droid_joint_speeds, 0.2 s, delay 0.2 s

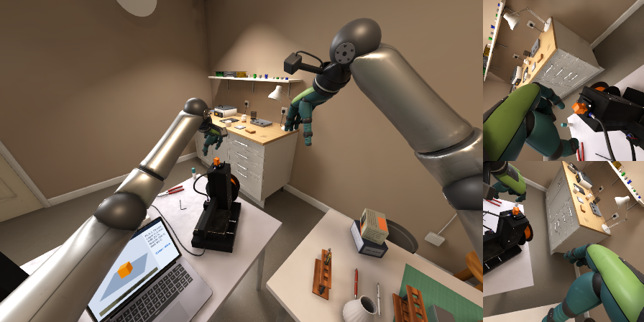R joints 100 35 -56 90 71 -103 38, 580 -167 580, 0 0 -100, 99 17 0, 96, tips 15 -12 123, 21 106 124, 4 106 125, -13 107 122, -28 104 102. L joints 81 8 -37 56 33 -85 -13, 763 119 442, 19 29 -94, -84 54 0, 36, tips 15 -12 124, 15 -82 125, 7 -43 74, -10 -40 66, -21 -39 59. Camera 141 -1 738, 87 -1 -49, -1 -100 0

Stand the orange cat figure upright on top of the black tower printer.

[0.00, 0.00, 0.00, 0.00, 0.00, 0.00, 0.00, 0.00, 0.000, 0.000, 0.000, 0.000, 0.000, 0.000, 0.000, 0.000, 0.000, 0.000, 0.000, 0.000, 0.000, 0.000, 0.000, -0.03, 0.04, 0.01, 0.14, 0.01, -0.09, 0.04, 0.63, 0.000, 0.000, 0.000, 0.000, 0.000, 0.000, 0.000, 0.000, 0.000, 0.000, 0.000, 0.000, 0.000, 0.000, 0.000]
